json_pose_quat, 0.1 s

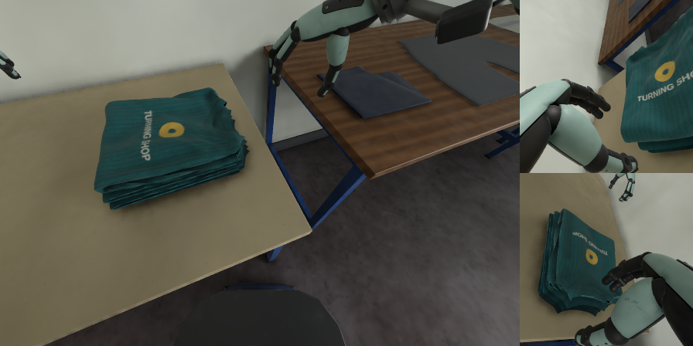R 493 -61 252, 10 11 -99, 24 96 13, 60, tips 12 3 104, 18 76 105, 3 76 105. L 493 431 252, 20 0 -98, -76 63 -16, 60, tips 12 -3 104, 18 -76 105, 3 -76 105. Base. Head 0 40. Camera 231 1 406, 54 0 -84, 0 -100 0
{"right": {"position": [0.493, -0.061, 0.252], "rotation": [0.043, 0.124, 0.989, 0.063], "gripper": 0.060, "thumb": [0.012, 0.003, 0.104], "index": [0.018, 0.076, 0.105], "middle": [0.003, 0.076, 0.105]}, "left": {"position": [0.493, 0.431, 0.252], "rotation": [0.092, -0.425, 0.899, -0.045], "gripper": 0.060, "thumb": [0.012, -0.003, 0.104], "index": [0.018, -0.076, 0.105], "middle": [0.003, -0.076, 0.105]}, "base": [0.000, 0.000, 0.000], "head": [0.000, 0.698]}

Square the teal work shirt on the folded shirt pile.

{"done": true}
